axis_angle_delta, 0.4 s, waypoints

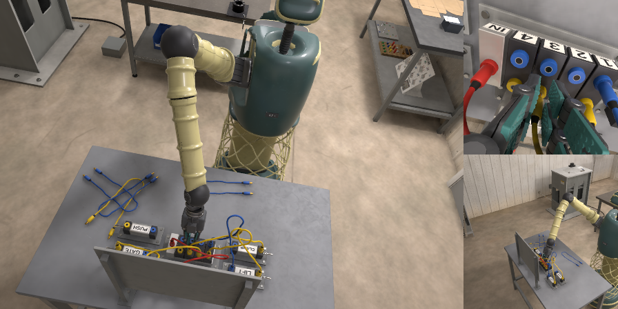R 808 -290 104, 36 -2 -93, 8 100 1, 13. Base. Camera 1301 -244 1299, -61 5 -79, -6 99 11

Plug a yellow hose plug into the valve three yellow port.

position: 0.0 0.0 -2.2; rotation: 0.32 0.95 -0.04 0.3; gripper: 0.7
base: 0.0 0.0 0.0
